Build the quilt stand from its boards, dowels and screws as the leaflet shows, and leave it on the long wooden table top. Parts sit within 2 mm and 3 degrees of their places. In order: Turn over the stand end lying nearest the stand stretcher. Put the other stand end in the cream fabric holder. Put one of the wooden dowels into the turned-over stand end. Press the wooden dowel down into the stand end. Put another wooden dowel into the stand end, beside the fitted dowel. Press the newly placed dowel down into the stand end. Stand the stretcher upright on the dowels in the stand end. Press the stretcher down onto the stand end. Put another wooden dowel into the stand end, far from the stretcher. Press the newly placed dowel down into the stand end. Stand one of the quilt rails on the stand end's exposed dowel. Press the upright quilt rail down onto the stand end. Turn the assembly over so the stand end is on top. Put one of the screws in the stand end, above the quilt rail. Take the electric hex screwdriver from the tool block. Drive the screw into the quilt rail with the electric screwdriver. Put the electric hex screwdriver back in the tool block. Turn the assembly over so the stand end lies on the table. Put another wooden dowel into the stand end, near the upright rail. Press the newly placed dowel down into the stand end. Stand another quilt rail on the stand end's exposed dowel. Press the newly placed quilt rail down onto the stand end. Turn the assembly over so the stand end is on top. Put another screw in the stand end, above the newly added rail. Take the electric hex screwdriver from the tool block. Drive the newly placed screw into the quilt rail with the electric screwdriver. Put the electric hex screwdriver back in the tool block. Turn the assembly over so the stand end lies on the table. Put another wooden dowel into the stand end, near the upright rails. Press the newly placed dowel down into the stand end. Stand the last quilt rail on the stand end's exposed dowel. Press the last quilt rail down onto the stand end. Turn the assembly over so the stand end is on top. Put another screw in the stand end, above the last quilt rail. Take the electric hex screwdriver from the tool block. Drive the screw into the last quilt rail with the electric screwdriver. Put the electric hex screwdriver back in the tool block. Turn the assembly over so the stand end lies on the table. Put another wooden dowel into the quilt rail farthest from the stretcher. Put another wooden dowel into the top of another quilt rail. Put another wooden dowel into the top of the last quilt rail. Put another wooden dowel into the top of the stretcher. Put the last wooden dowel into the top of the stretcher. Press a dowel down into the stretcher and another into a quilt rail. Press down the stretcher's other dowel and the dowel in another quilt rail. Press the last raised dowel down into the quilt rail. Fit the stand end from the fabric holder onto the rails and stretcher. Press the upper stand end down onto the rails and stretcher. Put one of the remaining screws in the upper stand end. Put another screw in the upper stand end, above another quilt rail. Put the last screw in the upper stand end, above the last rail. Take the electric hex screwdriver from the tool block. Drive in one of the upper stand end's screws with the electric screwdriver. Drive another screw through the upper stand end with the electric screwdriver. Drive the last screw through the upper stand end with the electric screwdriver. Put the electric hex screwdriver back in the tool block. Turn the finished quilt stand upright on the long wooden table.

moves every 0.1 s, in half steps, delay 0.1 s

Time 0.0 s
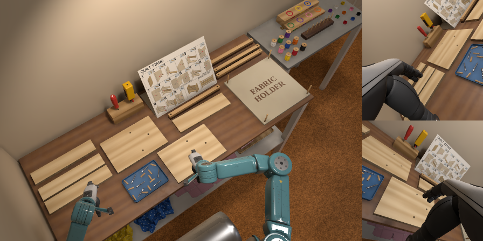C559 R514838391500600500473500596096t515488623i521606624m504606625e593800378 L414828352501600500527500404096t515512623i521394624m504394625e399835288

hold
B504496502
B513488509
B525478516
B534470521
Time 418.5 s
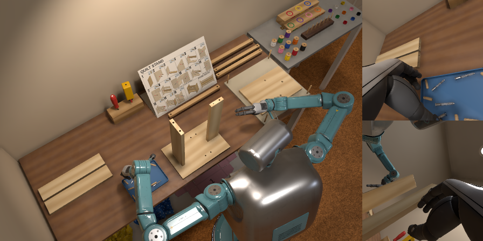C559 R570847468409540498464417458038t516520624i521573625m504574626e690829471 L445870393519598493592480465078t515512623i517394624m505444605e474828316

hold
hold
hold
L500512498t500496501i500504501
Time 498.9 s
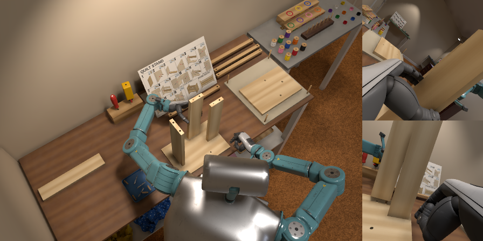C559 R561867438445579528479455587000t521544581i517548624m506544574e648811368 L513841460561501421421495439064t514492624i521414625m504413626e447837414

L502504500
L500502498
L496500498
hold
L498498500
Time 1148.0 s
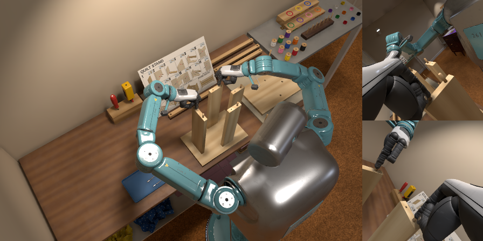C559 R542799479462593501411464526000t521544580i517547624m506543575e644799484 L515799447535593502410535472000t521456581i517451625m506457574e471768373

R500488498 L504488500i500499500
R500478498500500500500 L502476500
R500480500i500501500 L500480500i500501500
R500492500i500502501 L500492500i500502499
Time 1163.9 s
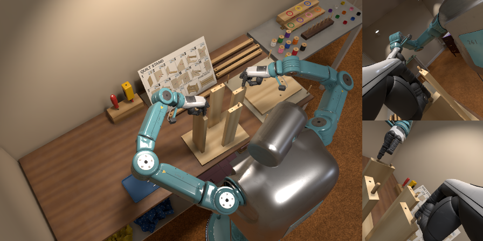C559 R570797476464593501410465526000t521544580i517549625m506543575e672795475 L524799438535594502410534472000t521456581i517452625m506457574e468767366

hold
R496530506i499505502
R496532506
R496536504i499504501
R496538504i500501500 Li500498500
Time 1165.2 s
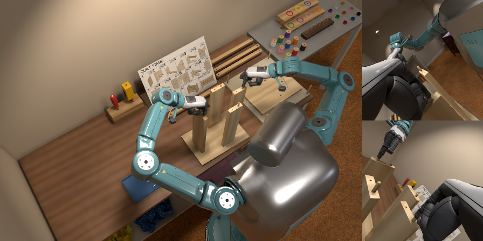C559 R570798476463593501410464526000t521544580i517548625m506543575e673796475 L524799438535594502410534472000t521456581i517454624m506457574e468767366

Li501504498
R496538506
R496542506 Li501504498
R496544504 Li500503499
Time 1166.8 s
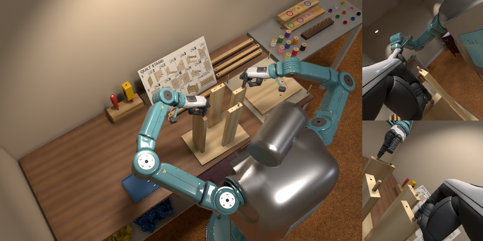C559 R570799476463593501411464526000t521544580i517548625m506543575e674796475 L524799439535594502410534472000t521456581i518457622m506457574e468767366

R496548504i500496499 Li501506497
Ri500497499
Ri501495498
Ri501496499 Li501505498
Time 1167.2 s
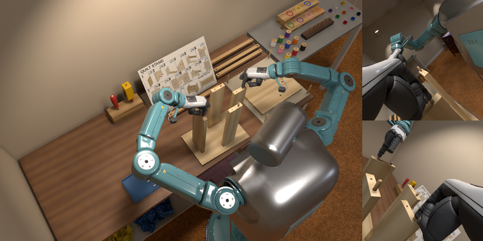C559 R570799476462593502411463526000t521544580i517548625m506543575e674796474 L524799439535594502410534472000t521456581i518458622m506457574e468767366

hold
hold
R496534504i500497499 L496528502i501504498
R498520502 L498518500i500503498
R498512502 L498510500e502494500
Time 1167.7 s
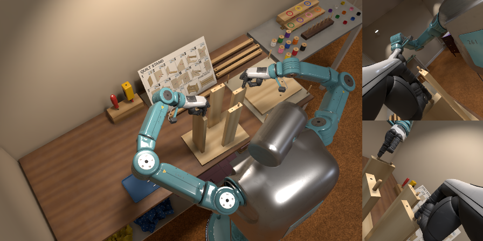C559 R570799476464593501410465526000t521544580i517548625m506543575e673796475 L524799439534594501410533472000t521456580i518457623m506457574e468767366

R500502502e500492502 L498500500
R500486502 L500486500i501505498
R500472500 L500472500
R500476498i500501500 L500476500i500500501
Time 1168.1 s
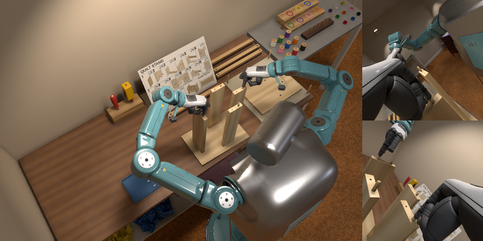C559 R570796476466594500409467526000t521544580i518546624m506543575e672794476 L524795439534594501410533472000t521456581i519460621m506457574e469764366

R500492500 Li499495502
Li499495502
L500502500
Ri500502501 Li499496502
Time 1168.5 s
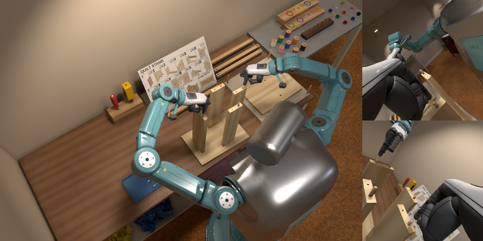C559 R570795476466594500409467526000t521543580i518545623m506543575e671794476 L524794439534594501410533472000t521456581i518456623m506457574e469763366

hold
hold
R502502498i499502501 L500504500
hold
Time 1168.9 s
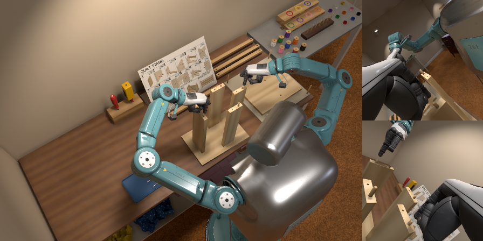C559 R570795476466594500409467526000t521544580i518547624m506543575e671794476 L524794439534594501410533472000t521456581i517452625m506457574e469763366

hold
hold
L494508501
L492514501
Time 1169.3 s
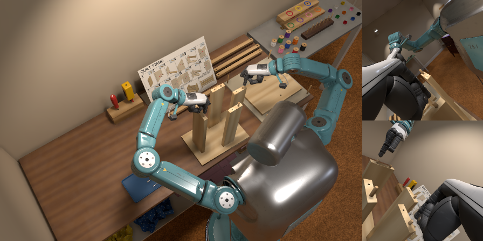C559 R570795476466594500409467526000t521544580i517547624m506543575e672794476 L524795439534594501410533472000t521456581i517452625m506457574e469764366

L494518501
L498518500
R500502500 L500516500
L500512500
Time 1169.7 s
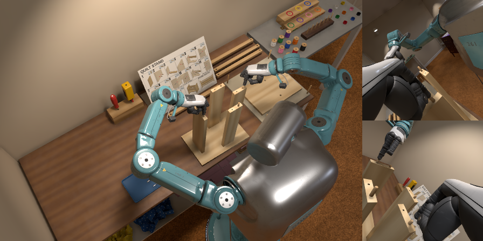C559 R570795476466594500409467526000t521544580i517547624m506543575e672794476 L523798439534594501410533472000t521456581i517452625m506457574e469765366

L500512500
L498514500
L498516500
L498520502
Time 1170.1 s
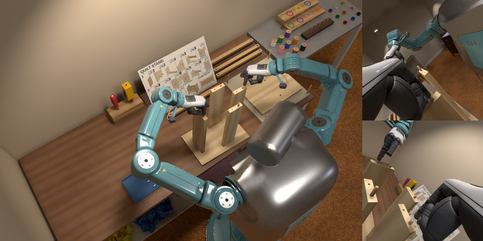C559 R570795475466594500409467526000t521544580i517547624m506543575e672794476 L523799439535594501410534472000t521456581i517452625m506457574e469766366

hold
hold
L500520500
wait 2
L498524502
L498526502
L498530500
L498532500
hold
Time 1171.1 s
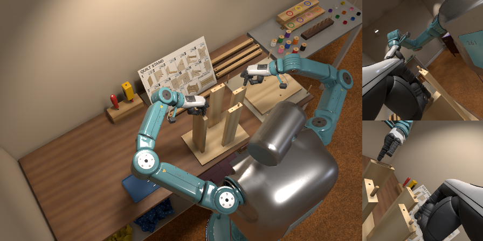C559 R570795475466594500409467526000t521544580i517547624m506543575e672794476 L523799439535594502410534472000t521456581i517452624m506457574e468766366

hold
L498534502
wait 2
L498536500
L498540500
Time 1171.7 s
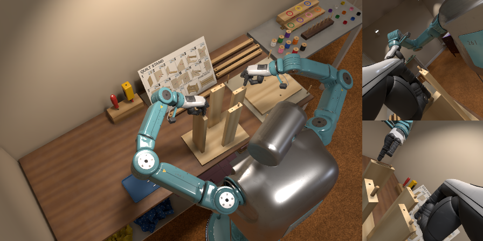C559 R570795475466594500409467526000t521544580i517547624m506543575e672794476 L523799439535594502410534472000t521456581i517453624m506457574e468766366

L498542500
L498544502
L498544502
hold
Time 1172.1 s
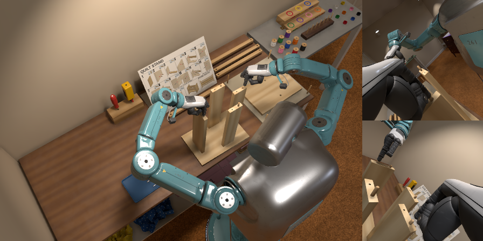C559 R571795475466594500409467526000t521544580i517547624m506543575e672794476 L523799439535593502410535472000t521456581i517453624m506457574e468767366

hold
R502490504498500496500 L498530500
R509480509497500492500 L498520500
R523474518 L500512500
R536472527 L502502500
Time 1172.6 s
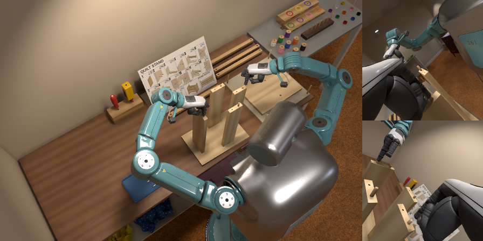C559 R572792476469595499408470527000t521544580i517547624m506543575e671792477 L523799439535594501410534472000t521456581i517452624m506457574e468766366

R553476537 L502484500
R561484543 L502468502
R551490536 L506466503
R536494525 L512474503
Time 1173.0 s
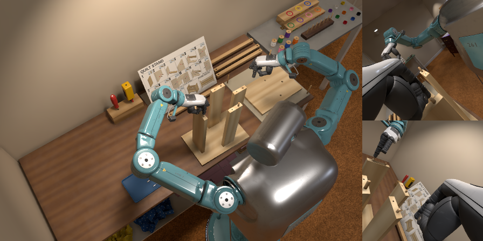C559 R584788485469595499408470527000t521544580i517547624m506543575e680790471 L524794439534594501410533472000t521456581i517452624m506457574e469764366

R525496518 L512478505
R521496516502498498500e504510496 L512480505
R519494516e475544516 L512480505
R523494518e435588535 L521484508
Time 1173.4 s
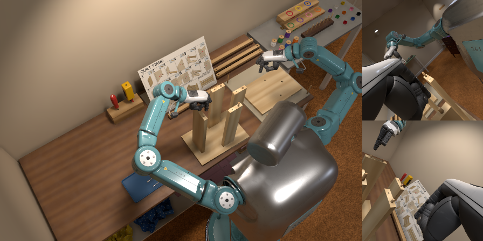C559 R588786488469595499408471526000t521544580i517547624m506543575e680792471 L526790439534594501410533472000t521456581i517452624m506457574e471761368

R528498522e390618543 L539488515
R525504518496502500500e397594531 L554492521
R515506509496504500500e445544513 L553494519
R506502503 L531498509
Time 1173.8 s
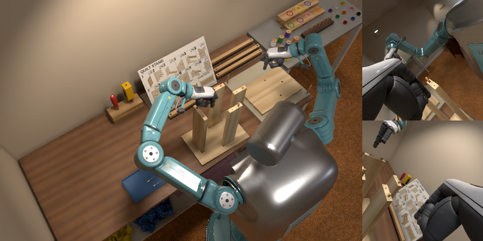C559 R593786491469595498408470527000t521544580i517547624m506543575e664810476 L535787443534594500410533472000t521456581i517452624m506457574e474759373

hold
L500500500
hold
hold
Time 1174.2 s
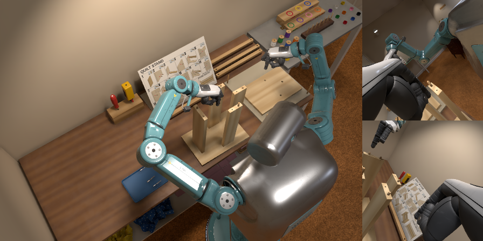C559 R593786491469595498408471527000t521544580i517547624m506543575e663810477 L537787443534594500410533472000t521456581i517452624m506457574e475759373

hold
hold
R500498500 L498500500
hold
hold
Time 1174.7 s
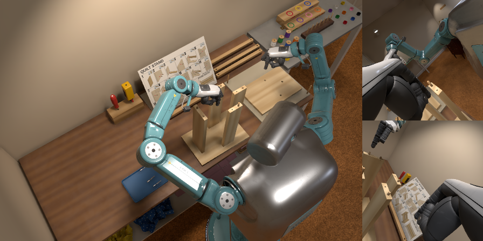C559 R594786491469595498408471527000t521544580i517547624m506543575e663810477 L537787443534594500410533472000t521456581i517452624m506457574e475759373

hold
L518498506
L537498513
L556498521
L570498526500498502500
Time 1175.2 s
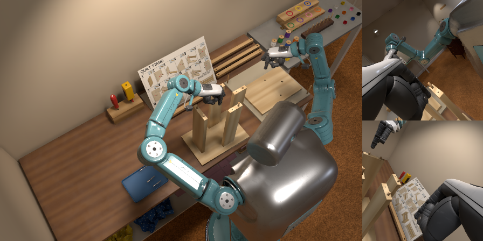C559 R594786491469595498408471527000t521544580i517547624m506543575e663810477 L542787445534594500410533472000t521456581i517452624m506457574e477757377

L578500529
L578504527
L560514521
L537524513
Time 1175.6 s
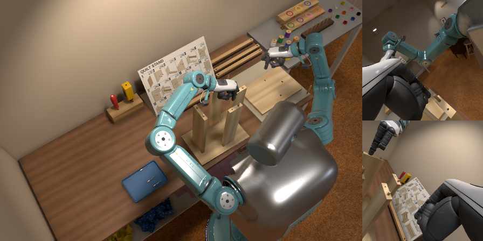C559 R594786491469595498408471527000t521544580i517547624m506543575e663810477 L559788451533594500410532471000t521456581i517452624m506457574e485755385

L516526505
L506520503
L502512500
hold
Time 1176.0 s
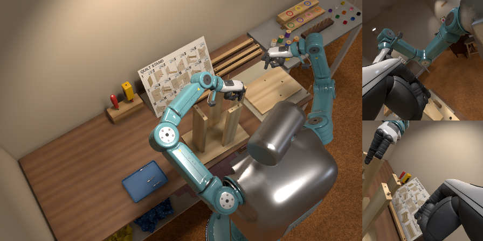C559 R594786491469595498408471527000t521544580i517547624m506543575e663810477 L561792452533594500410532471000t521456581i517452624m506457574e485757387

hold
hold
L500502500
L502506500
L500512500
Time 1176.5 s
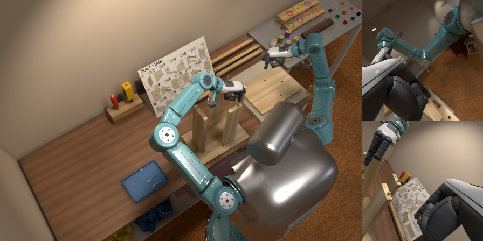C559 R594786491469595498408471527000t521544580i517547624m506543575e663810477 L561792452533594501410532471000t521456581i517452624m506457574e485757387

L500516500
L500514500
L500512498
L500512498
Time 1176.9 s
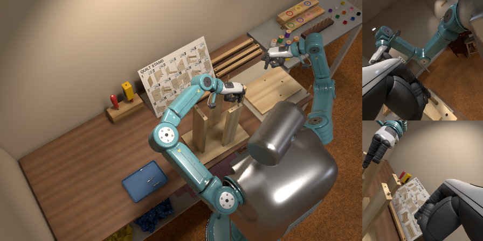C559 R594786491469595498408471527000t521544580i517547624m506543575e663810477 L561795452534594501410532471000t521456581i517452624m506457574e485758387

L500512500
L500514500
L500518500
hold
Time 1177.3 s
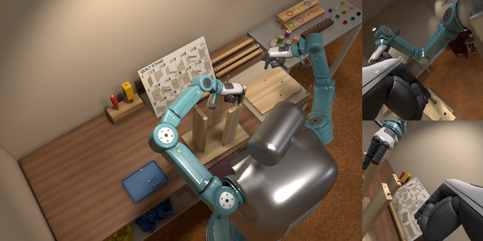C559 R594786491469595498408471527000t521544580i517547624m506543575e663810477 L562796452534594501410533471000t521456581i517452624m506457574e484759387

hold
hold
L500516500
R500500500 L500520500
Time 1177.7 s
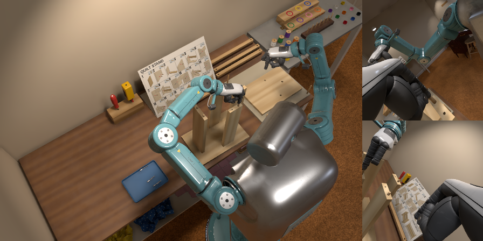C559 R594786491469595498408471527000t521544580i517547624m506543575e663810477 L562796452534594501410533471000t521456581i517452625m506457574e484759387

L500524500
L500524500
hold
hold
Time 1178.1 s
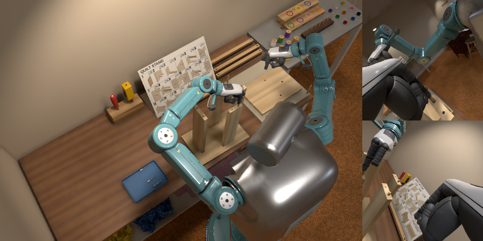C559 R594786491469595498408471527000t521544580i517547624m506543575e663810477 L562797452534594501410533471000t521456581i517452624m506457574e484759387

hold
hold
L500524500
L500528500
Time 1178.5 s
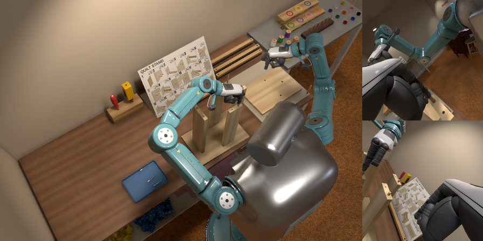C559 R594786491469595498408471527000t521544580i517547624m506543575e663810477 L562797452534594501410533471000t521456581i517452624m506457574e484759387

L500530500
L500532500
hold
hold
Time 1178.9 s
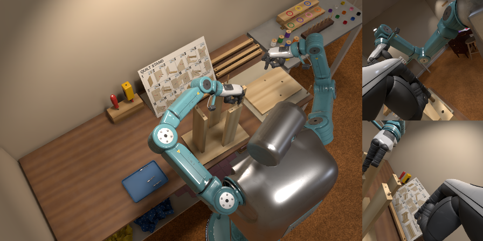C559 R594786491469595499408471527000t521544580i517547624m506543575e663810477 L562798452535594502410534471000t521456581i517452624m506457574e484760387

hold
L500532500
L500536500
L500538500
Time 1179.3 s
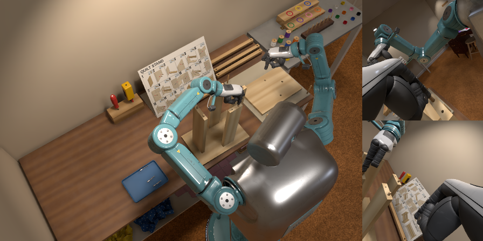C559 R594786491469595499408471527000t521544580i517547624m506543575e663810477 L562798452535594502411534471000t521456581i517452624m506457574e484760387

L500540500
hold
hold
hold
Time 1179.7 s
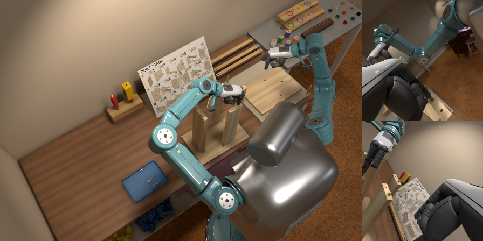C559 R594786491469595499408471527000t521544580i517547624m506543575e663810477 L562798452535594502411534471000t521456581i517452624m506457574e484760387

L500540500
L500542500
L500544500
L500546500
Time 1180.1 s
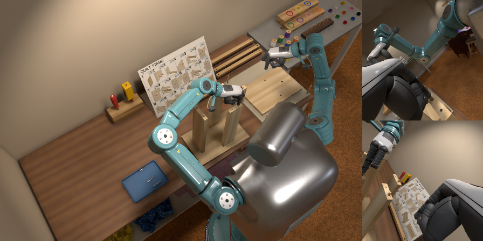C559 R594786491469595499408471527000t521544580i517547624m506543575e663810477 L562799452535594502411534471000t521456581i517452624m506457574e483761387

hold
Li500500499
hold
Li500499500
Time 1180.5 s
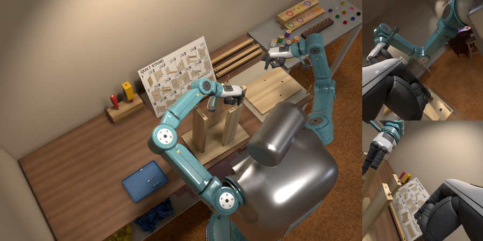C559 R594786491469595499408471527000t521544580i517547624m506543575e663810477 L562799452535594502411534471000t521456581i517452624m506457574e483761388

Li499497501
Li500503499
Li501504499
L500542500i501506498
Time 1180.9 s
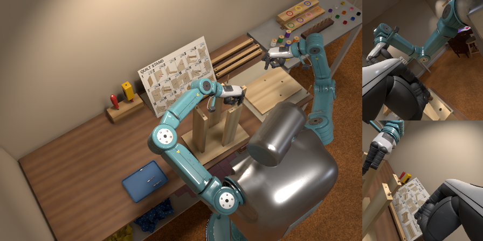C559 R594786491469595499408471527000t521544580i517547624m506543575e663810477 L562799452535594502411534471000t521456581i517451624m506457574e483761387

L498544500i501507498
L496546498i501508497
hold
L496538498i501506498
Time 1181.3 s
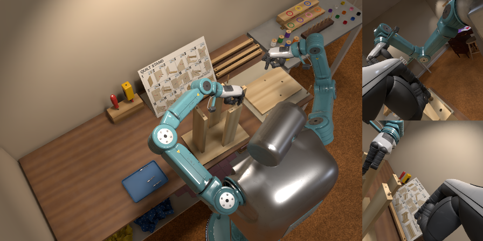C559 R594786491469595499408471527000t521544580i517547624m506543575e663810477 L562799452535594502411534471000t521456581i517453624m506457574e483761388

L496524498i502510496
L498514498i502508497
L498506498i502512495
L498490498
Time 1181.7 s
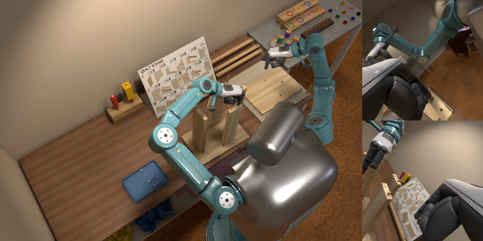C559 R594786491469595498408471527000t521544580i517547624m506543575e663810477 L562799452534594501410533471000t521456581i519454624m506457574e484760388

L498468498i501513494
L498460498i501513494
L500476498i499496502
L500494500i499494503
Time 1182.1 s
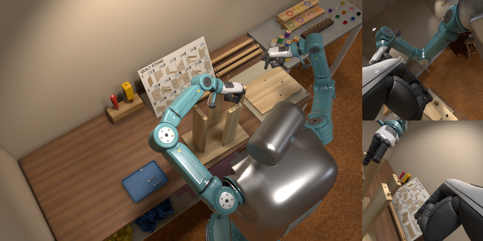C559 R594786491469595498408471527000t521544580i517547624m506543575e663810477 L562793452533594501410532471000t521457580i519461621m506457574e485757387

Li499495502
Li499496501
R498500500 L500498500
R486498495 L502486500i499496502
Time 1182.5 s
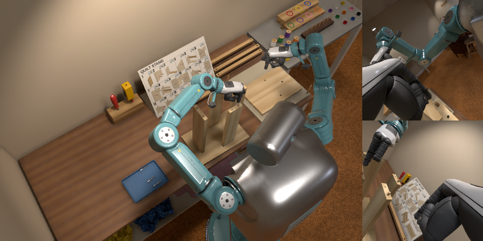C559 R594786491469595498408471527000t521544580i517547624m506543575e663810477 L561793452533594501410532471000t521456580i518455623m506457574e485757387

R473492488 L502468500
R458488480 L500454500i500498501
R446484475 L498450500i500499500
R438480473 L500458500
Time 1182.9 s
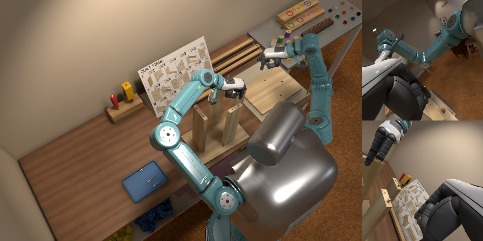C559 R586783488470595498408471527000t521544580i517547624m506543575e658807480 L562784452533594501410532471000t521456581i517452624m506457574e487753386

R434478470 L500472500
R440480473e465468515
R452484478e475472510 L500496500
R467490485
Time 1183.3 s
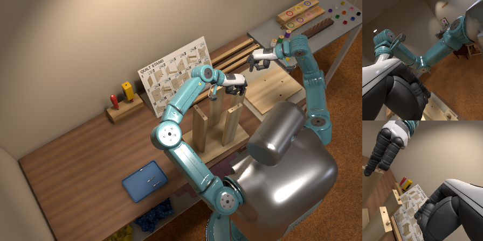C559 R573779482470595499408471527000t521544580i517547624m506543575e649800483 L561780452533594500410532471000t521456581i517452624m506457574e488751386

R479496490
R488498497
hold
hold
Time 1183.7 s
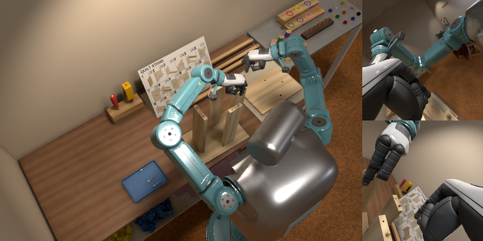C559 R570778481469595498408471527000t521544580i517547624m506543575e647799484 L562780452533594500410532471000t521456581i517452624m506457574e488751386

hold
Re516492499
Re540474497
Re557460493
Re559454489
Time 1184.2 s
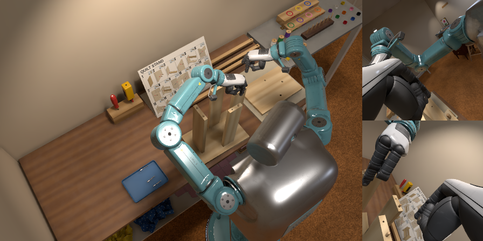C559 R570779481469595498408471527000t521544580i517547624m506543575e653795483 L562781452534594500410532471000t521456581i517452624m506457574e488751386

Re555456487
Re547458486
Re541460485
Re535460485
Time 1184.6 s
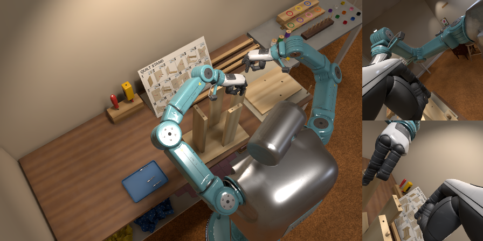C559 R570778481469595499408471527000t521544580i517547624m506543575e663786480 L562781452534594500410532471000t521456581i517452624m506457574e488752386

Re527464486
Re521478490
hold
hold
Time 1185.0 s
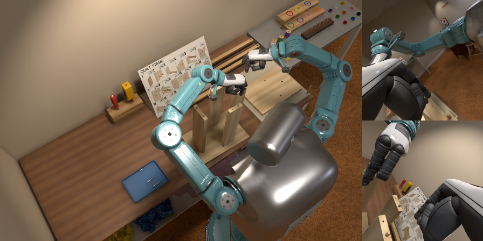C559 R570778481469595498408471527000t521544580i517547624m506543575e667780478 L562780452533594501410532471000t521456581i517452624m506457574e488751386

hold
B500499500
B499494501
B498486502
